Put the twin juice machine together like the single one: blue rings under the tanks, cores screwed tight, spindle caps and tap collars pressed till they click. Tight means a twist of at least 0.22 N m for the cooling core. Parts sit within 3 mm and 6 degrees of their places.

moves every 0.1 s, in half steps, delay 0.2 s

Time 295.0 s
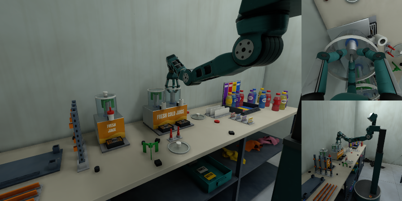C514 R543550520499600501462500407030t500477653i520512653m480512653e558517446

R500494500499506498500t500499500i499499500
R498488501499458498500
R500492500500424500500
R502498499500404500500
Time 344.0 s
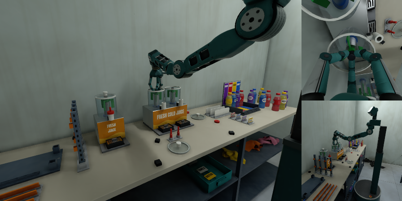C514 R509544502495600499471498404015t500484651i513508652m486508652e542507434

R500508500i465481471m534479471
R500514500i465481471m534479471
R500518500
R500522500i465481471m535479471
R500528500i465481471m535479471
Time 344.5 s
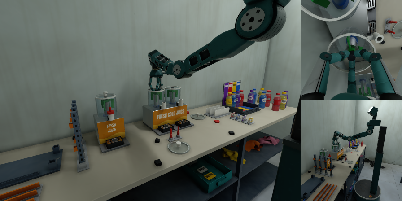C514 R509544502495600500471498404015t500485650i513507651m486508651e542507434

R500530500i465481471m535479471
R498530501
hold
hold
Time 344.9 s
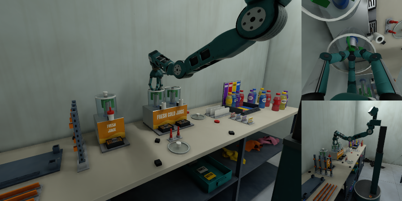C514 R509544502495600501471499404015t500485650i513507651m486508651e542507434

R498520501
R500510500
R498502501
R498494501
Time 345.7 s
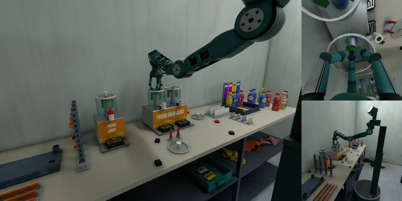C514 R509544502496600499471498404014t500485650i513507651m486508651e542507434

R502498499
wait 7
Rt500519489i474485481m526485481
Rt500506497i492495496m508495496
Rt500499500i501500500m499500500
R500500500t500499500
Rt500499500i501501500m499501500
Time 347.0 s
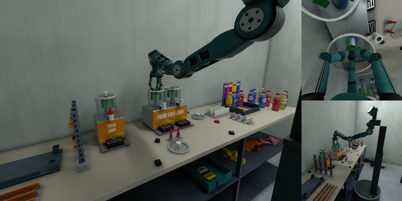C514 R509544502495600499471498404016t500483651i514508652m485509652e542507434

Rt500498499i501501499m499501499
Rt500497499i502501499m498501499
Rt500497500i502501500m498501500
Rt500499500i503502500m498501500
Rt500499502i504502501m498501501
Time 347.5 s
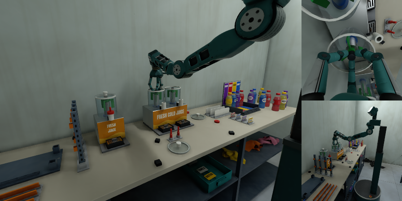C514 R509544502495600499471498404022t500481650i516509651m483510651e542507434

Rt500498502m498501501
Rt500497502m498501501
Ri502501500
Ri501501500
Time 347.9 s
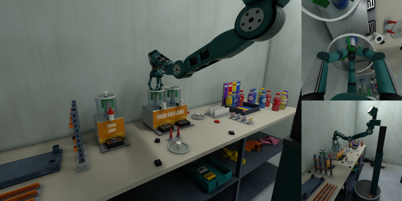C514 R509544502495600499471498404028t500478652i520511652m480511652e542507434

hold
R502492499
R503464498
R512442493500502497500t500502500i498499500m502499500
R539446475501506492500t500504499i496498499m505497498
R565464456503510485500t500511495i487493494m514492493
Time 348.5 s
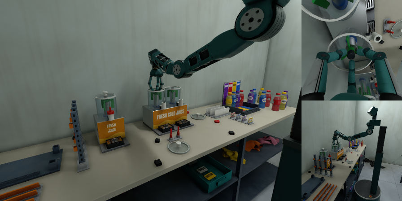C514 R510541502495600499471498404031t500476653i521512652m480512653e542506434

R579484448504510482500t500502499i498499499m503499499
R579500445504510482500t500506498i493496497m507496497
R571532451503506485500t500495503i506503504m493504504
R560560460503502490500
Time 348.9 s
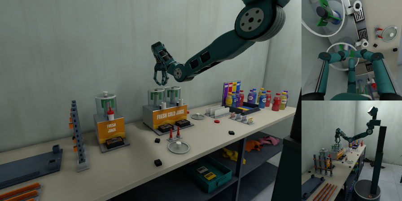C514 R522532494504600502466503406013t500484650i513507649m489507649e544513432

R544578463
R529584459500498500500
R520586451500496503500
R517580444498494504500
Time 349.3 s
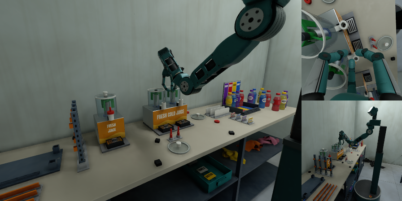C514 R535543485511599504463508407024t500479652i518510652m483510652e551528423

R513576436497492505500
R508572433495490507500
R506568429495490507500
R503568429496488508500
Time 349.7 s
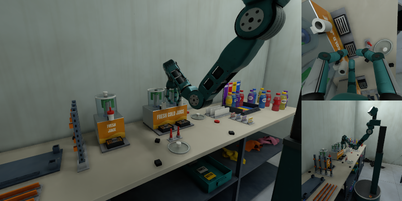C514 R539561473508600504467506406025t500479653i518511653m482510652e559542409

R502570432496488508500
R503570436497488505500
R502562450498492504500
R501550469498494504500
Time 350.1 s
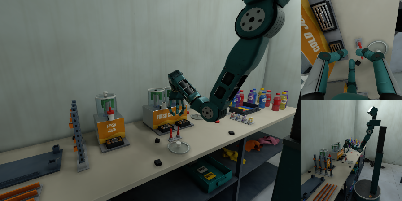C514 R540577457502600501476502403025t500479653i518511653m482510652e569552393

R500528487
R500510497
hold
hold
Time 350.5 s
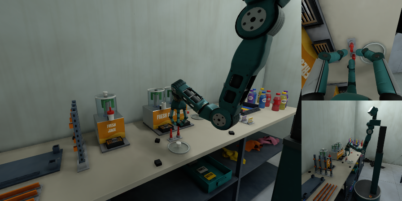C514 R540587450500600500480500402025t500479653i518511653m482510652e575555384

R504508502
R505518503
R505524503
R501526502
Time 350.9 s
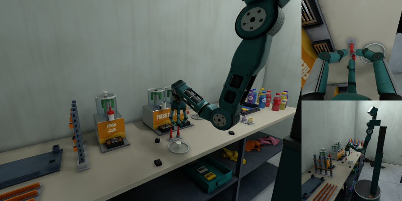C514 R540588450500600500480500402025t500479653i518511653m482510652e575555384

R500528500
R500526500
R500516500
hold
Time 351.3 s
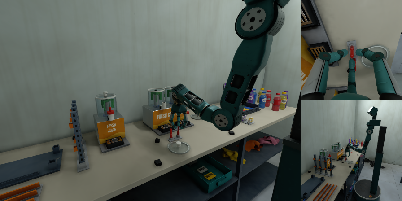C514 R541594450500600500480500402025t500479653i518511653m482510652e576555383

hold
Rt500503500i497498500m502499500
Rt500505500i495497500m504498500
Rt500505500m504497500
Rt500505500i495497500m505497500
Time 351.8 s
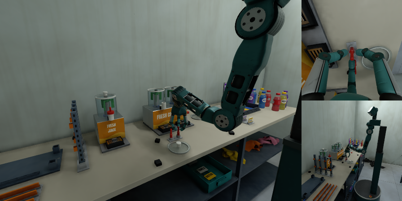C514 R541596450500600500480500402025t500480653i518510653m482510653e576555382

Rt500505500i495497500m505497500
Rt500505500i495497500m505497500
Rt500505500i495497500m505497500
Rt500505500m501499500
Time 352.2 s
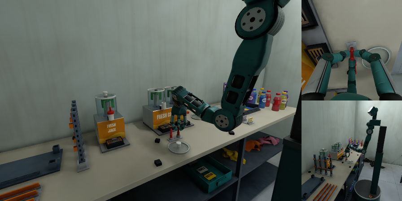C514 R541596450500600500480500402012t500486653i512507653m487507653e576555382

Rt500504497i493496496m506496496
Rt500509494i487493491m513493491
Rt500513492i482490487m518490488
hold
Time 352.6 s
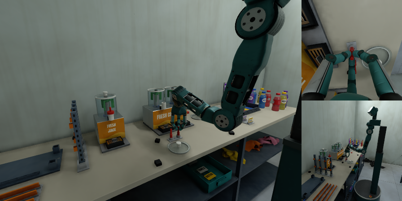C514 R541596450500600500480500402006t500489653i510506654m489506653e576555382

Rt500512494i484491490m516491490
hold
hold
R500468500
R501436504500502500500
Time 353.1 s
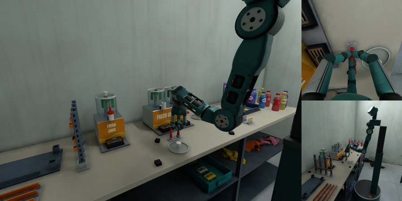C514 R541596450500600500480500402004t500490652i509505652m490506652e576555382

R500420523499510498500
R498414542496518498500
R499414557496522501500
R501420563496522501500
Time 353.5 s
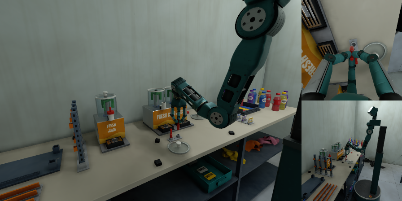C514 R541582453500600500475500403004t500490652i509505652m490506652e573554387

R506424566498522501500
R509424569501520502500
R512424570503518500500
R513426569503516500500
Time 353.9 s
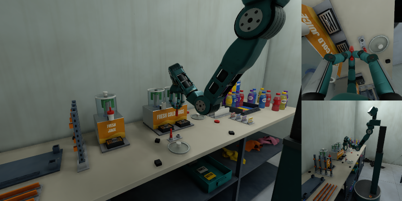C514 R542564467498600498459497409004t500490652i509505652m490506652e564546405

R519430569504516499500
R526432571506516498500
R537440573503516495500
R544456569501514494500
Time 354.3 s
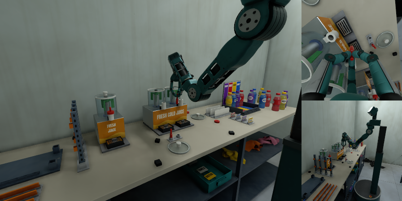C514 R545548483498600500448499415004t500490652i509505652m490506652e560535421

R539488553499512496500
R526514530500508497500
R513516513
hold
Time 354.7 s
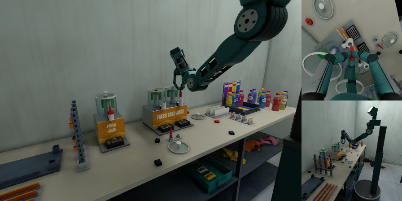C514 R554542496502600500440501420004t500490652i509505652m490506652e561524432

hold
hold
R500506500498500501500
R500512500498500504500
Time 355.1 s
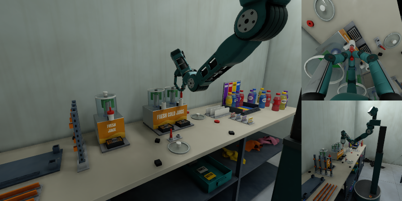C514 R555543497502600501439502421004t500490652i509505652m490506652e562524432

R500518500
R500520500498500501500
R499524498
R500530500
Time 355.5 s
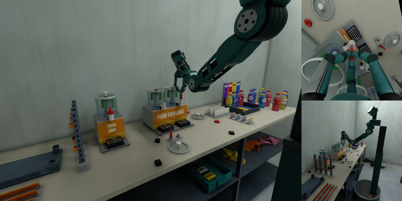C514 R555546497501600500439500421004t500490652i509505652m490506652e563525432

R500532500
R500532500
R500526500
R500518500
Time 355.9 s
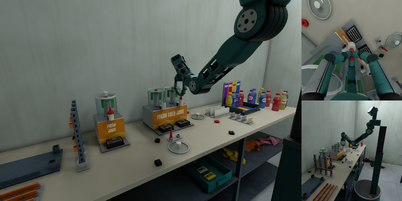C514 R555553497500600499439500421004t500490652i509505652m490506652e564528430

R500510500
hold
hold
hold
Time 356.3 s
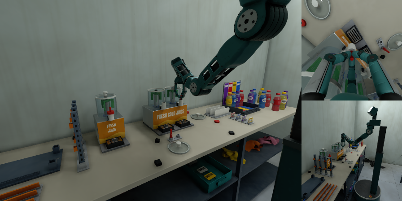C514 R555556497500600499439500421004t500490652i509505652m490506652e564529429

Rt500506497i491496495m508495495
Rt500501500i499500500m501500500
Rt500499500i501500500m499500500
Rt500498500i501501500m499501500
Rt500498499i501501499m499501499
Rt500497499i502501499m498501499
Rt500493500i507504500m494504500
hold
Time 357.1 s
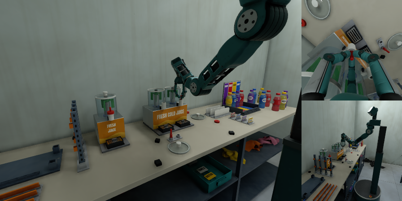C514 R555556497500600499439500421009t500487652i511506653m488507652e564529429

hold
Rt500498500m499501500
hold
hold
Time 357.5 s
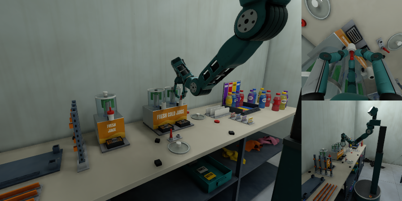C514 R555556497500600499439500421023t500481652i517510653m483510652e564529429

hold
R498468497
R490442490500496500500t500499500i501501499m499501500
R468454466500488500500
R446486438498478501500i501500500
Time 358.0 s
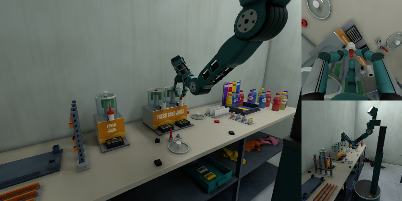C514 R554552496500600499439500420024t500480652i518510653m482510652e564528429

R442516423498474501500
R447534420497474500500
R455548421494476499500
R462554423494476499500
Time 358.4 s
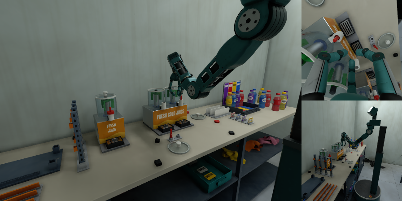C514 R543550483500600499453499412026t500479652i519511653m481511652e559532424

R466560425497476500500
R468562424497476500500
R469564425497476500500
R472566425500476500500
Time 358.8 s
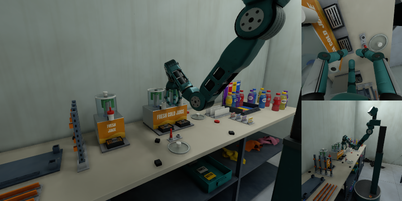C514 R535563466501600497470497405026t500479652i519511653m481511652e559542409

R477570429504476502500
R481572434505478503500
R488564449502482503500
R493552465502488503500
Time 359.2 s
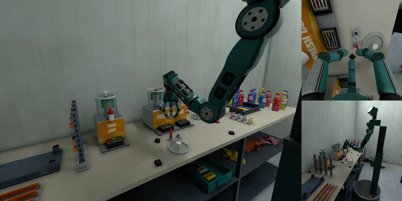C514 R529578450502600498488499401026t500479652i519511653m481511652e565551393

R496532482
hold
hold
hold
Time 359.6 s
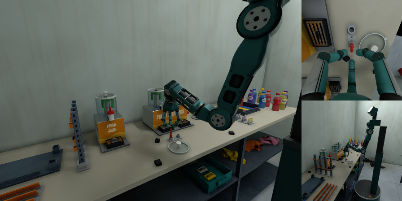C514 R528587443500600500496500400026t500479652i519511653m481511652e571554384

R502510503
R505520503
R504526502
R503528500
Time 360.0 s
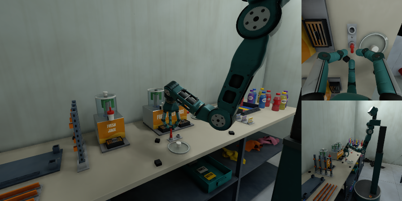C514 R528589444500600500495500400026t500479652i519511653m481511652e572554383

R500528500500498500500
R500526500
R500516500
hold
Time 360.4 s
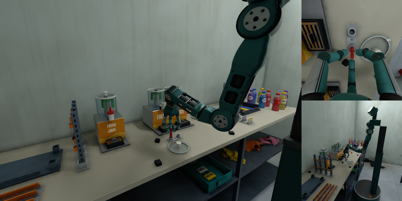C514 R528595444500600500496500400026t500479652i519511653m481511652e573555382

hold
Rt500502500i497498500m502499500
Rt500504500i495497500m504498500
Rt500504500
Rt500504500i495497500m504498500
Rt500504500i495497500m504498500
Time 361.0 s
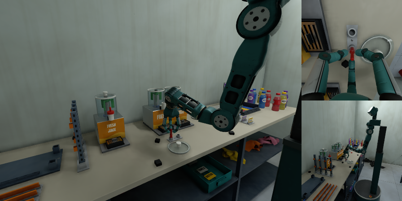C514 R528596444500600500496500400022t500481652i516509653m483510652e574555382

Rt500504500i495497500m504498500
Rt500504500i495497499m504497500
Rt500504500i495497499m504497500
Rt500504501i499500500m500500499
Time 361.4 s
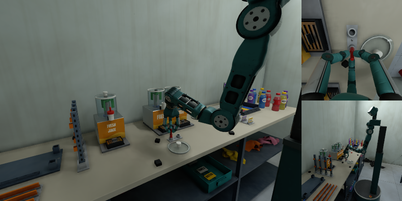C514 R528596444500600500496500400011t500486652i511506653m487507653e574555382

Rt500501499i497498498m504498498
Rt500506496i490494494m510494494
Rt500510494i484491490m517491491
Rt500512493i483490489m517490489
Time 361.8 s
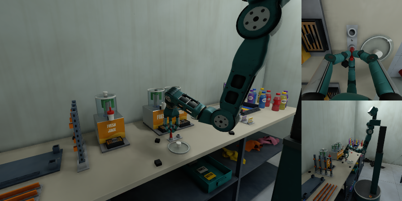C514 R528596444500600500496500400007t500489653i509505653m488507653e574555382

Rt500511494
hold
hold
R500466500
R498430504500502500500
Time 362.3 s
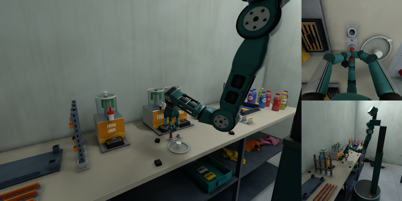C514 R528596444500600500496500400004t500490651i508504652m489506652e574555382

R490410520500506500500
R484404535497508500500
R477402546497510500500
R477406551497512500500
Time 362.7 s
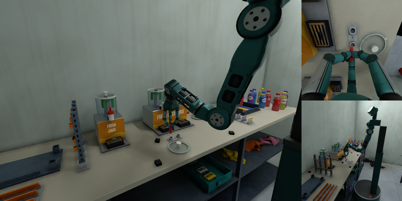C514 R528583445500600500494500400004t500490651i508504652m489506652e569553386

R478408556498512501500
R476412557501512502500
R475414558503514500500
R477414564503514500500
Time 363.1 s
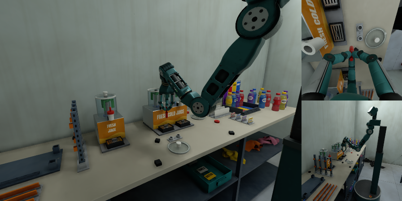C514 R523562456499600499486498401004t500490651i508504652m489506652e556545402

R491426573504520499500
R507446576505526496500
R514480560502522496500
R518512536501514494500
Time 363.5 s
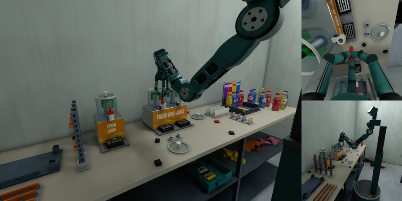C514 R519544471499600501474500404004t500490651i508504652m489506652e546531416

R512518516
hold
hold
hold
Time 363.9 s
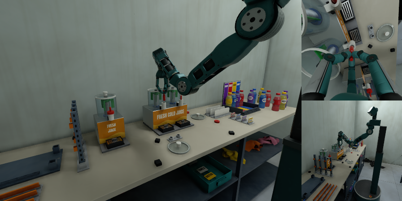C514 R522544480503600501462502407004t500490651i508504652m489506652e546526421

hold
hold
R502500499499500506500
R502502496497500510500
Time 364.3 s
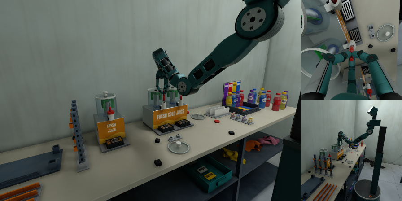C514 R522544480503600502463502407004t500490651i508504652m489506652e546526421

R503506498
R500510500
R500516500
R500520500
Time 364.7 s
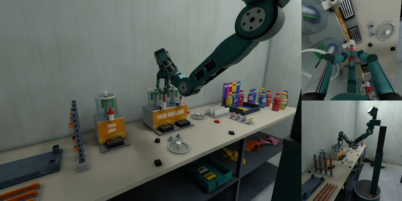C514 R522545479498600500463500407004t500490651i508504652m489506652e547527421

R500524500
R500530500
R500532500
R500530500
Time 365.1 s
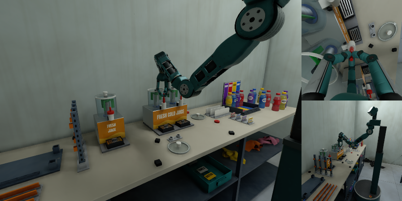C514 R522549480499600500463500407004t500490651i508504652m489506652e548529420

R500526500
R500520500
R500510500i484492490m516490490
hold
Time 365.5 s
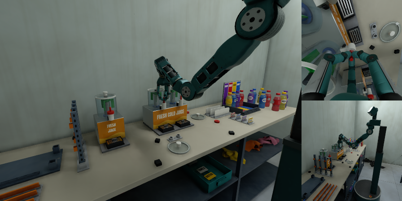C514 R522556479499600500463500407004t500490651i508504652m489506652e550532418

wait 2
Rt500506497i492496495m508495495
Rt500499500i499500500m501500500
Ri501500500m499500500
Rt500498500i501501500m499501500
Ri502501499m499501499
Rt500498500i502501500m498501500
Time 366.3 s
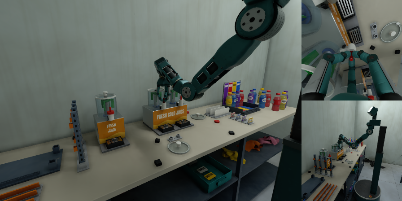C514 R522557479499600500463500407008t500488652i509505653m488507653e550533417

Rt500493500i508505500m494503500
Rm495503500
Rm497502500
hold
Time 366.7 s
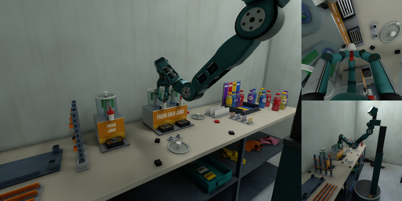C514 R522557479499600500463500407017t500483652i513508652m484509652e550532417

hold
Rt500499501
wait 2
R504468502500502500500
R514440504502504499500t500498500i502501500m497501500
R546446517508508494500t500492500i507504500m493504500
